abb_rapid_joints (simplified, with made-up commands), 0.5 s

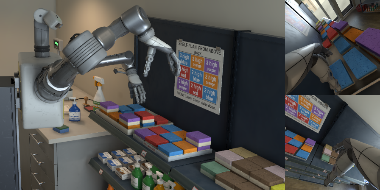R joints 143 102 -106 140 98 -77 64, 465 -312 417, 0 0 -100, 100 0 0, 104, tips 9 -10 133, 25 112 135, 7 113 135, -11 113 131. L joints 40 71 -26 76 111 -85 -75, 620 511 87, 8 -1 -100, -15 99 -2, 104, tips 9 12 133, 25 -114 134, 7 -115 134, -12 -115 130. Torso joints 920. Base. Camera -84 -1800 733, 30 92 -25, 95 -30 3
T_ROB_R: MoveAbsJ [143.3,102.3,-106.5,139.7,97.7,-77.0,63.8], v10, fine, tool0;
T_ROB_R: g_MoveTo 103.7;
T_ROB_R: Set_thumb [8.8,-10.0,133.1];
T_ROB_R: Set_index [24.9,112.2,134.9];
T_ROB_R: Set_middle [6.5,112.7,135.3];
T_ROB_R: Set_ring [-11.4,113.1,131.3];
T_ROB_L: MoveAbsJ [39.9,70.9,-25.9,75.7,111.2,-84.7,-75.4], v10, fine, tool0;
T_ROB_L: g_MoveTo 103.7;
T_ROB_L: Set_thumb [8.5,11.6,132.5];
T_ROB_L: Set_index [24.5,-113.7,134.4];
T_ROB_L: Set_middle [6.7,-115.0,134.3];
T_ROB_L: Set_ring [-11.7,-115.1,130.1];
Set_torso [919.8];
Set_base [0.0,0.0,0.0];

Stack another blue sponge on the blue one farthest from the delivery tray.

T_ROB_R: MoveAbsJ [143.3,102.3,-106.5,139.7,97.7,-77.1,63.9], v10, fine, tool0;
T_ROB_L: MoveAbsJ [39.4,69.9,-26.4,73.8,109.8,-84.5,-77.4], v40, fine, tool0;
T_ROB_L: Set_thumb [8.5,11.4,132.5];
T_ROB_L: Set_index [24.5,-115.0,134.2];
T_ROB_L: Set_middle [6.6,-115.4,134.4];
Set_base [0.1,0.0,0.0];
